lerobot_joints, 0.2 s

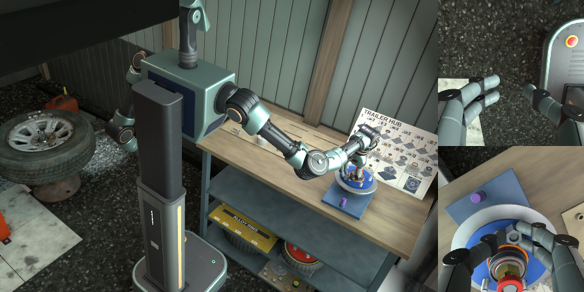R joints 16 55 74 57 -95 -79, 459 -579 982, 3 8 -100, 40 91 9, 13, tips 0 -14 146, 12 15 147, -12 17 147. L joints -32 8 72 0 -41 89, 105 330 594, -2 12 -99, -8 -99 -12, 30, tips 0 24 145, 12 -23 147, -12 -23 147. Torso joints 821. Base. Camera -843 -799 2028, 64 46 -62, 61 -79 6
{"right_j1.pos": 15.9, "right_j2.pos": 54.9, "right_j3.pos": 73.5, "right_j4.pos": 57.1, "right_j5.pos": -95.3, "right_j6.pos": -79.3, "right_grip.pos": 10, "right_thumb_x.pos": 0.0, "right_thumb_y.pos": -13.8, "right_thumb_z.pos": 145.8, "right_index_x.pos": 11.5, "right_index_y.pos": 15.0, "right_index_z.pos": 147.2, "right_middle_x.pos": -11.5, "right_middle_y.pos": 17.1, "right_middle_z.pos": 146.8, "left_j1.pos": -32.1, "left_j2.pos": 8.4, "left_j3.pos": 72.1, "left_j4.pos": 0.3, "left_j5.pos": -41.2, "left_j6.pos": 89.4, "left_grip.pos": 23, "left_thumb_x.pos": 0.0, "left_thumb_y.pos": 24.0, "left_thumb_z.pos": 145.4, "left_index_x.pos": 11.5, "left_index_y.pos": -22.7, "left_index_z.pos": 146.7, "left_middle_x.pos": -11.5, "left_middle_y.pos": -22.7, "left_middle_z.pos": 146.7, "t1.pos": 821.0, "forward.pos": 0.0, "left.pos": 0.0, "turn_left.pos": 0.0}

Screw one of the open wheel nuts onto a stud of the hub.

{"right_j1.pos": 13.5, "right_j2.pos": 56.1, "right_j3.pos": 75.8, "right_j4.pos": 58.5, "right_j5.pos": -93.1, "right_j6.pos": -59.5, "right_grip.pos": 0, "right_thumb_x.pos": 0.0, "right_thumb_y.pos": -9.0, "right_thumb_z.pos": 143.2, "right_index_x.pos": 11.5, "right_index_y.pos": 8.8, "right_index_z.pos": 144.6, "right_middle_x.pos": -11.5, "right_middle_y.pos": 6.9, "right_middle_z.pos": 144.3, "left_j1.pos": -32.1, "left_j2.pos": 8.3, "left_j3.pos": 72.2, "left_j4.pos": 0.2, "left_j5.pos": -41.2, "left_j6.pos": 89.5, "left_grip.pos": 24, "left_thumb_x.pos": 0.0, "left_thumb_y.pos": 24.3, "left_thumb_z.pos": 145.5, "left_index_x.pos": 11.5, "left_index_y.pos": -23.0, "left_index_z.pos": 146.8, "left_middle_x.pos": -11.5, "left_middle_y.pos": -23.0, "left_middle_z.pos": 146.8, "t1.pos": 821.0, "forward.pos": -0.2, "left.pos": -0.1, "turn_left.pos": 0.0}
